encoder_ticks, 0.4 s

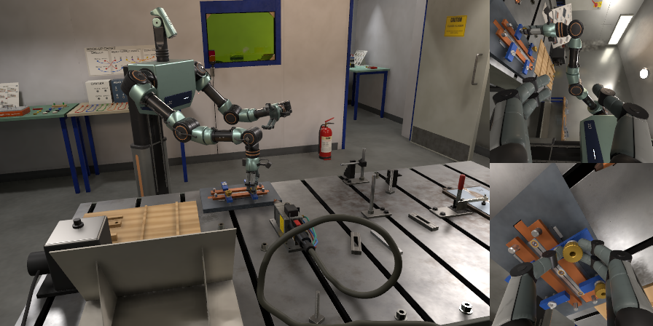R joints 47 -4 48 -3 -95 85, 645 -199 69, 0 0 -100, 14 -99 0, 19, tips 0 -18 145, 12 18 146, -12 19 147. L joints 30 19 74 107 -99 100, 546 144 295, -6 -100 -4, -7 -3 100, 64, tips 0 41 146, 12 -40 147, -12 -40 147. Torso joints 774. Base. Camera 1295 -1477 707, -45 83 -34, 89 46 -4
2585,2004,2593,2019,967,3010,19,0,-18,145,12,18,146,-12,19,147,2386,2261,2893,3262,921,3190,64,0,41,146,12,-40,147,-12,-40,147,774,0,0,2048

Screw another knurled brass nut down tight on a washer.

2591,2004,2583,2019,970,3623,5,0,4,134,12,-1,139,-12,-1,139,2386,2261,2894,3263,921,3190,64,0,41,145,12,-40,147,-12,-40,147,774,0,0,2048
